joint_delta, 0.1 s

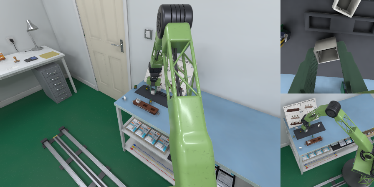R joints 5 46 100 0 34 21, 881 -71 825, 0 0 -100, -44 -90 0, 32. Torso joints 593. Head -9 39. Camera 25 181 1525, 77 -12 -63, -16 -99 0

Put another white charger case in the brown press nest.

R500498500500502500490
